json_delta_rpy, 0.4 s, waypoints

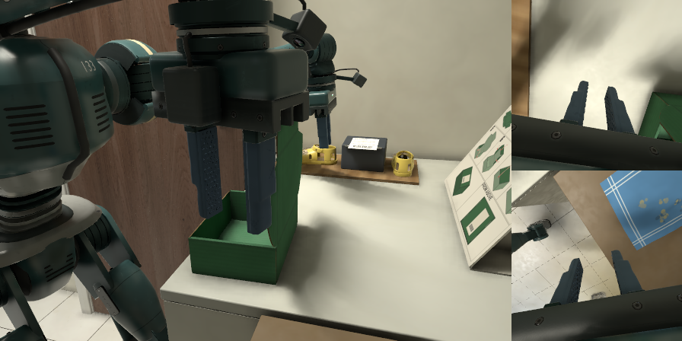R 561 -145 253, 0 1 -100, 100 -9 0, 40. L 414 446 147, 10 3 -99, 18 -98 -1, 24. Base. Camera 722 -371 382, -49 80 -33, 86 51 -3

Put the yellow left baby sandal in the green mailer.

{"right": {"position": {"x": -0.2, "y": 0.1, "z": 0.2}}, "left": {"position": {"x": -12.6, "y": 51.3, "z": -6.5}, "rotation": {"roll": 5.1, "pitch": -4.9, "yaw": 22.3}}, "base": {"forward": 0.4, "left": 0.2, "turn_left": 0.0}}
